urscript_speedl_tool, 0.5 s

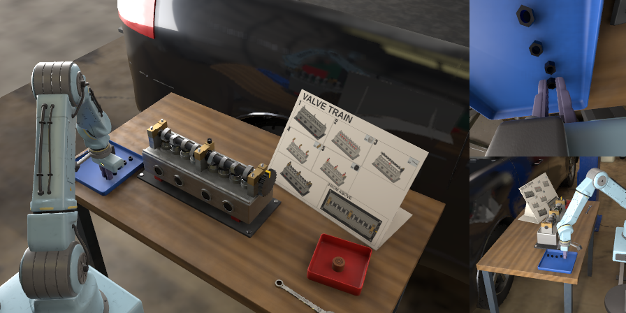R -414 1010 1123, 1 100 0, 82 0 -57, 12. Base. Camera 1030, 0 64 77, 100 0 0

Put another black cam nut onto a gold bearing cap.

speedl(in_tool([0.006, 0.019, -0.090, 0.00, 0.00, -0.07]), a=5)
rq_move(255)
set_base([0.000, 0.000, 0.000])
